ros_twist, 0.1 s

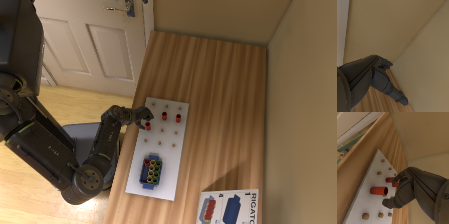R 452 -108 78, 39 -27 -88, 61 79 3, 30, tips 13 10 104, 13 68 105, 6 36 62, -8 34 55, -18 33 50. L 506 136 530, 74 -57 -34, -54 -82 19, 81, tips 13 10 103, 18 -89 104, 3 -89 105, -11 -90 102, -24 -88 86. Camera 476 -567 1165, 6 42 -91, 100 -9 2

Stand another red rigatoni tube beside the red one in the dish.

right_twist: {linear: {x: -0.003, y: -0.006, z: -0.053}, angular: {x: 0.00, y: 0.00, z: 0.00}}
right_gripper: {position: 0.023}
right_thumb: {thumb_x: 0.000, thumb_y: 0.025, thumb_z: 0.000}
right_index: {index_x: 0.000, index_y: -0.024, index_z: 0.000}
right_middle: {middle_x: 0.000, middle_y: 0.000, middle_z: 0.000}
right_ring: {ring_x: 0.000, ring_y: 0.000, ring_z: 0.000}
right_little: {little_x: 0.000, little_y: 0.000, little_z: 0.000}
left_twist: {linear: {x: 0.000, y: 0.000, z: 0.000}, angular: {x: 0.00, y: 0.00, z: 0.00}}
left_gripper: {position: 0.081}
left_thumb: {thumb_x: 0.000, thumb_y: 0.000, thumb_z: 0.000}
left_index: {index_x: 0.000, index_y: 0.000, index_z: 0.000}
left_middle: {middle_x: 0.000, middle_y: 0.000, middle_z: 0.000}
left_ring: {ring_x: 0.000, ring_y: 0.000, ring_z: 0.000}
left_little: {little_x: 0.000, little_y: 0.000, little_z: 0.000}
